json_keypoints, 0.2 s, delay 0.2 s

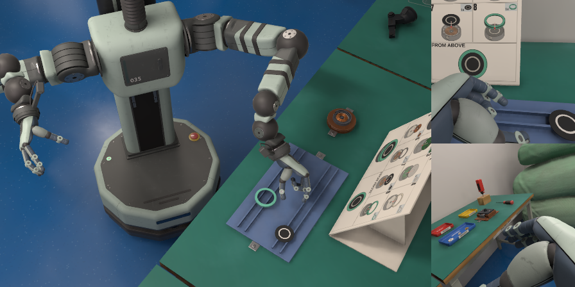R 437 -303 999, 64 63 -45, 72 -69 5, 81, tips 13 -10 103, 18 89 104, 3 90 105, -11 90 102. L 652 275 839, 65 -32 -69, -43 -90 1, 27, tips 13 -12 104, 12 -66 106, 6 -37 63, -8 -33 55. Base. Camera 1316 -151 2089, -58 18 -80, 31 95 -1
{"right": {"points": [360.4, -378.2, 1053.1, 400.5, -267.9, 996.9, 472.9, -337.5, 1001.7], "thumb": [12.5, -10.3, 103.3], "index": [17.8, 89.0, 104.3], "middle": [3.3, 89.6, 105.3], "ring": [-10.6, 89.9, 102.2]}, "left": {"points": [573.4, 313.1, 921.5, 641.5, 253.4, 839.3, 661.7, 295.6, 838.7], "thumb": [12.5, -12.1, 104.4], "index": [12.4, -66.3, 105.5], "middle": [5.6, -36.8, 62.6], "ring": [-8.3, -33.4, 55.2]}, "base": [0.0, 0.0, 0.000]}

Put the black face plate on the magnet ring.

{"right": {"points": [360.4, -378.5, 1053.0, 400.4, -268.2, 996.8, 472.8, -337.8, 1001.7]}, "left": {"points": [608.3, 277.2, 909.1, 674.9, 215.8, 826.9, 696.3, 257.8, 826.4], "thumb": [12.6, -11.9, 104.5], "index": [12.5, -66.0, 105.5], "middle": [5.7, -36.8, 62.7], "ring": [-8.4, -33.4, 55.3]}, "base": [0.0, 0.1, 0.000]}
